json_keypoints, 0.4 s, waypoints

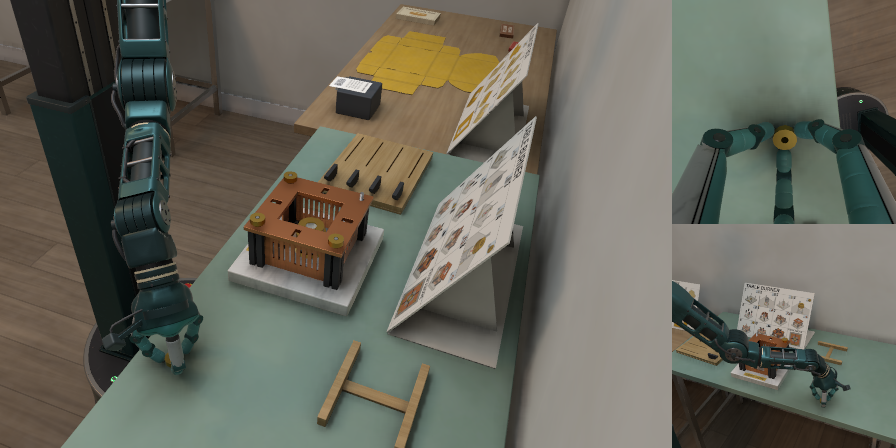R 355 -455 18, 0 0 -100, -70 71 0, 29, tips 0 -22 152, 19 11 152, -21 12 152. Base. Camera 758 -937 768, -23 75 -62, 94 33 5
{"arm": {"points": [355.1, -454.3, 138.1, 372.4, -472.0, 18.1, 338.2, -437.4, 18.0], "thumb": [0.0, -21.9, 152.1], "index": [19.3, 11.2, 152.4], "middle": [-20.6, 11.9, 152.0]}, "base": [0.0, 0.0, 0.000]}

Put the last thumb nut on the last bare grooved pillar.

{"arm": {"points": [355.0, -454.7, 138.4, 365.5, -465.0, 18.4, 344.6, -444.0, 18.4], "thumb": [0.0, -15.1, 150.5], "index": [10.7, 6.2, 149.5], "middle": [-12.9, 7.4, 149.8]}, "base": [0.1, 0.0, 0.000]}
